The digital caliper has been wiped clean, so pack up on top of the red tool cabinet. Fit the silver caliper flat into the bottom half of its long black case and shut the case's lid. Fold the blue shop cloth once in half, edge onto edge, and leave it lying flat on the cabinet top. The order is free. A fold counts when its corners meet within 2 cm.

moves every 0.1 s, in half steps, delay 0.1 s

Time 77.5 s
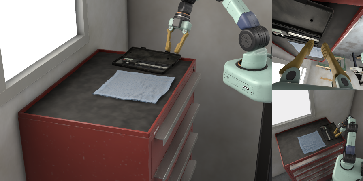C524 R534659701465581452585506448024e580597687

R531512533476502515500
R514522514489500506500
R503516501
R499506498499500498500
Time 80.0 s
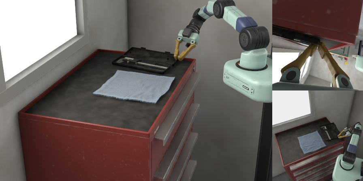C524 R538670705455564437584507446002e582614698

R499484496527500486500
R496482495534500483500
R495478493539500479500
R495476493543500478500
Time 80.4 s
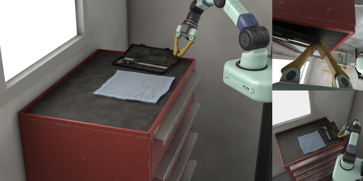C524 R537667705463580452585508448002e581603692

R494478489543500478500
R495480487543500478500
R494482485543500478500
R493482486545500477500
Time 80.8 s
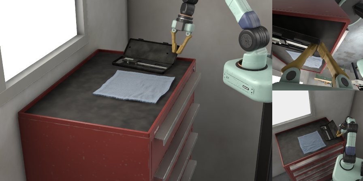C524 R536662702481597486587510451002e580587675

R490484484544500475500
R489486483542500476500
R491488480543500478500
R491490480545500477500
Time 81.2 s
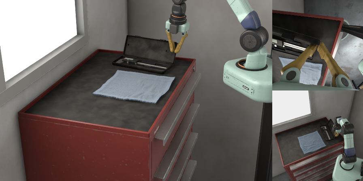C524 R534660699497599514588510454002e577584666

R489492481545500477500
R489494481545500477500
R489498481545500477500
R489500481546500479500
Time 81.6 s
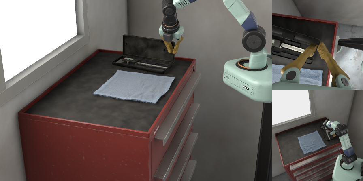C524 R532658694514587547590508458002e571586658

R489500481544500480500
R489502481539500479500
R492504484534500483500
R493506488531500485500
